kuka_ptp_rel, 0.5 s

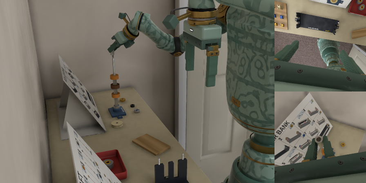R joints 43 44 -21 115 63 -142 -64, 528 -429 321, 53 -57 -63, -74 -67 0, 17. L joints 123 57 -94 108 156 -128 100, 420 279 419, 1 -1 -100, 1 -100 1, 110. Torso joints 367. Base. Camera 722 959 671, -20 -91 -37, -97 23 -4

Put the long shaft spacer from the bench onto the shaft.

R: PTP_REL {A1 -6.47, A2 3.00, A3 -6.06, A4 -2.16, A5 -11.72, A6 15.94, A7 -1.60}
R: GRIP(8.6)
L: PTP_REL {A1 -0.03, A2 0.20, A3 0.02, A4 0.03, A5 -0.01, A6 -0.03, A7 -0.13}
